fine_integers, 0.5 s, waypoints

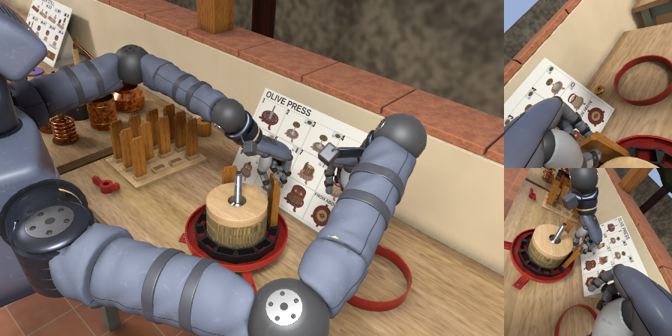R 540 -310 321, 0 0 -100, 34 94 0, 49, tips 15 3 125, 15 90 125, 6 44 75, -10 40 66, -22 39 60. L 585 -75 202, 6 -2 -100, -94 33 -6, 6, tips 15 -30 124, 16 -58 126, 7 -45 63, -10 -43 56, -22 -42 51. Base. Camera 5 -737 833, 50 66 -56, 81 -58 4
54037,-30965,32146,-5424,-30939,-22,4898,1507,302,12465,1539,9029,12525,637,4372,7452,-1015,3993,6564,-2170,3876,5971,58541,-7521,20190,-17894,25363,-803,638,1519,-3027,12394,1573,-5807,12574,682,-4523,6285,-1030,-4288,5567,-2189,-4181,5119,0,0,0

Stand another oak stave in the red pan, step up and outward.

54010,-30864,32110,-5425,-30941,-19,4899,1551,338,12454,1539,9012,12554,638,4373,7463,-1019,3984,6564,-2108,3884,5913,58466,-7528,18675,-17825,25417,-794,0,1560,-3295,12311,1577,-5482,12469,678,-4528,6281,-1054,-4322,5548,-2147,-4176,5115,-14,0,-1
